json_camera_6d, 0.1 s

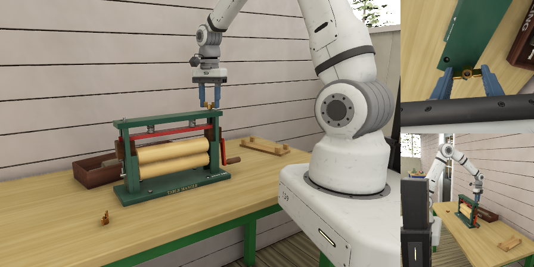R 33 -102 957, 2 97 25, -87 -11 47, 44. Base. Camera 390, -2 -97 -24
{"arm": {"position": [0.033, -0.102, 0.957], "rotation": [-0.485, 0.227, -0.844, -0.874, -0.105, 0.474], "gripper": 0.044}, "base": [0.000, 0.000, 0.000]}

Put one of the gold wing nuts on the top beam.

{"arm": {"position": [0.033, -0.100, 0.958], "rotation": [-0.834, 0.157, -0.529, -0.552, -0.197, 0.811], "gripper": 0.034}, "base": [0.000, 0.000, 0.000]}
